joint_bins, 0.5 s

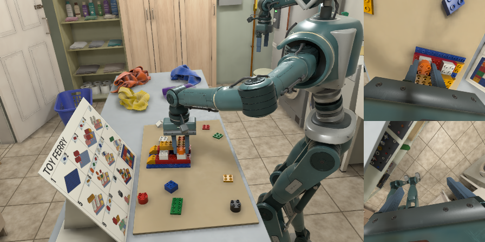R joints -12 117 20 122 -64 81 -142, 346 -333 248, 0 0 -100, 0 -100 0, 110. L joints 87 86 -102 104 -94 75 -42, 372 465 66, 1 0 -100, 87 49 1, 31. Torso joints 430. Base. Camera -108 1189 644, 48 -74 -47, -85 -52 -5

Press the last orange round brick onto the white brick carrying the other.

128 128 128 128 128 128 128 255 128 128 128 128 127 127 129 97 128 128 128 128
